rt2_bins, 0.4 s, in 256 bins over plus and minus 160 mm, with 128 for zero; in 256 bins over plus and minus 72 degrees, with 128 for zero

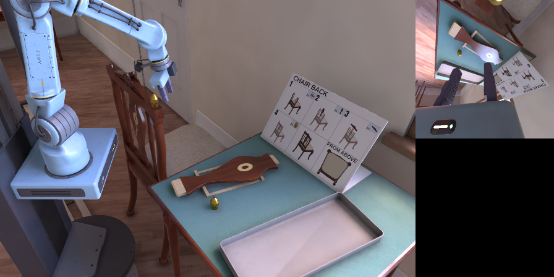R 430 91 1059, 20 2 -98, 19 98 5, 44. Base. Camera 568 -906 1645, -1 78 -62, 100 1 0

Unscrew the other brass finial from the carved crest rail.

0 92 174 124 126 144 115 98 128 128 128
